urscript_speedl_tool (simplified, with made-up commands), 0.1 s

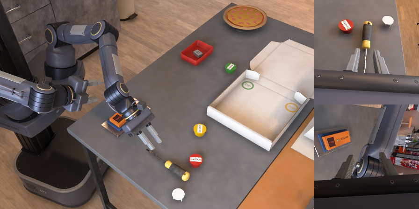R -247 839 844, 56 53 64, 34 -85 40, 54. L -49 997 727, 57 64 -51, -66 0 -75, 28. Camera 1085, -3 74 68, 100 4 0

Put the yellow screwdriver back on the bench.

right: speedl(in_tool([0.000, 0.000, 0.000, 0.00, 0.00, 0.00]), a=5)
right: rq_move(130)
left: speedl(in_tool([0.007, -0.005, -0.010, 0.00, 0.00, 0.00]), a=5)
left: rq_move(190)
